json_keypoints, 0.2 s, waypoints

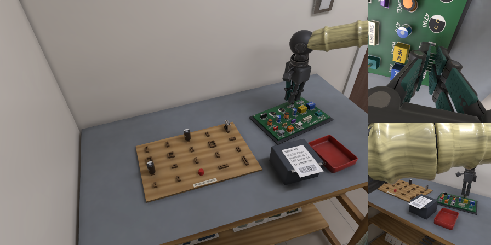R 693 -535 68, 0 -1 -100, 98 -20 0, 10. Base. Camera 170 311 766, 65 -40 -65, -59 -80 -9
{"arm": {"points": [693.8, -533.9, 188.1, 678.4, -532.3, 68.1, 708.1, -538.3, 68.0]}, "base": [0.0, 0.0, 0.000]}

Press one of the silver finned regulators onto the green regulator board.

{"arm": {"points": [693.4, -533.2, 185.5, 683.1, -532.6, 65.5, 703.1, -536.7, 65.5]}, "base": [0.1, 0.1, 0.000]}
